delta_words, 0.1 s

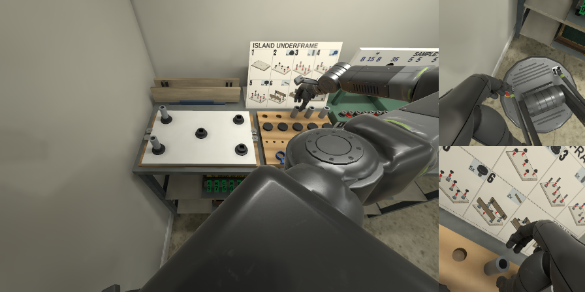R 363 491 581, 0 100 0, 9 0 100, 47, tips 15 16 124, 24 78 126, 6 78 125, -10 40 66, -21 39 59. L -180 626 -105, 68 71 -17, 56 -66 -51, 96, tips 15 12 123, 21 -106 124, 4 -106 125, -13 -107 122, -28 -104 102. Base. Head -46 54. Camera 1416, 1 81 58, 100 -1 0

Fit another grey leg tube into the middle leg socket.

R left 1 tipaway 0 close 1t500500500i500500500m500499500r500500499l500500500 L right 0 B500500500 E501499
